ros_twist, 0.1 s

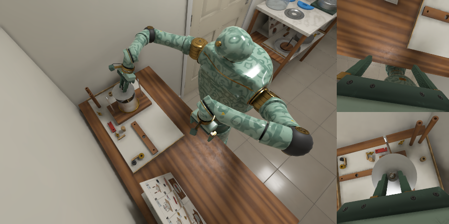R 562 -338 216, 47 0 -88, 0 -100 0, 29. L 400 139 248, -1 0 -100, 1 -100 0, 110. Base. Camera 709 316 1004, -28 -40 -87, -80 61 -2

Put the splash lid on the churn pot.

right_twist: {linear: {x: 0.000, y: 0.001, z: -0.083}, angular: {x: 0.00, y: 0.00, z: 0.00}}
right_gripper: {position: 0.000}
left_twist: {linear: {x: 0.000, y: 0.000, z: 0.000}, angular: {x: 0.00, y: 0.00, z: 0.00}}
left_gripper: {position: 0.110}
cmd_vel: {linear: {x: 0.000, y: 0.000}, angular: {z: 0.00}}
